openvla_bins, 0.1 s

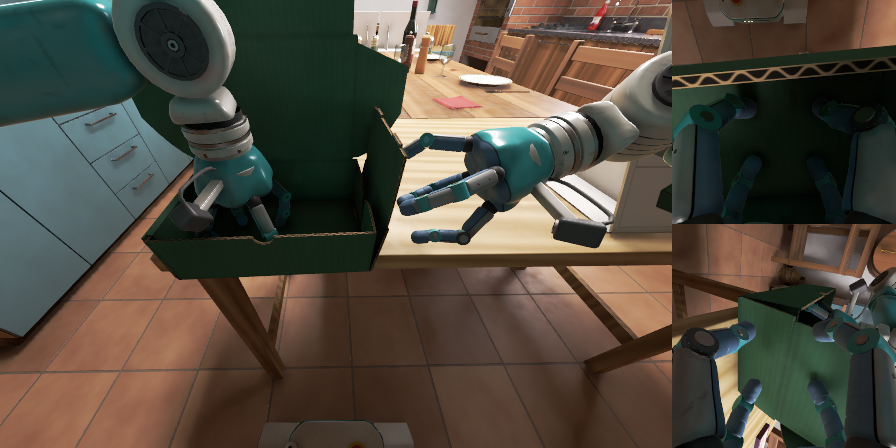R 84 -24 257, -89 35 28, -38 -92 -8, 67, tips 0 -40 123, 40 0 123, 0 41 123, -39 0 123. L -116 13 321, 1 73 69, -73 47 -49, 66, tips 0 40 123, 39 0 123, 0 -39 123, -40 0 123. Base. Head 0 43. Camera 1013, 0 -73 -68

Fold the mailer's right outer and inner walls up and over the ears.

120 123 129 122 135 126 141 128 128 128 128 128 128 128 128 128 128 128 128 128 128 128 128 128 128 133 128 128 128 128 128 128 128 128 128 128 128 128 128 128 128 128 128
